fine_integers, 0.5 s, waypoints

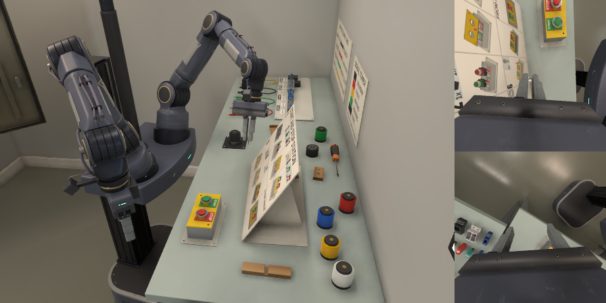R 303 -529 201, 0 0 -100, -73 68 0, 67. L 463 -48 205, 0 -36 -93, -100 0 0, 8. Base. Camera 757 -1015 769, -31 80 -52, 94 33 -4
30291,-52899,20075,12547,-28777,-12,6702,46345,-4834,20481,20209,-20246,3707,768,0,0,0

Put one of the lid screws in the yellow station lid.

30291,-52923,20058,12548,-28777,-15,6702,43536,-24502,14377,19903,-20454,3727,0,0,-5,0
